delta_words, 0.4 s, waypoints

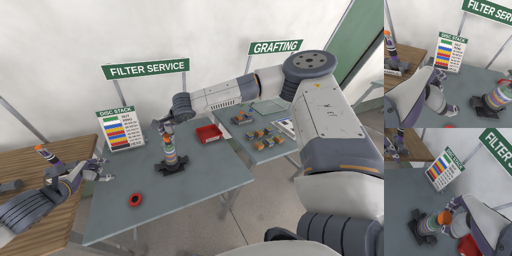R -110 411 416, 0 100 0, -71 0 71, 28, tips 15 26 124, 24 70 125, 6 68 125, -10 41 59, -21 40 53. L -333 459 283, 59 64 48, 63 0 -77, 50, tips 15 -2 124, 15 -92 125, 6 -43 74, -10 -40 66, -22 -39 59. Base. Camera 649, 0 65 76, 100 0 0

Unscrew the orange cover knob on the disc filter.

R left 1 up 2 near 2 ccw 35 close 15t502523493i498486496m500489496r500501497l500500499 L left 1 near 1t500500500i500500500m500500501r500500500l500500500 B500500500
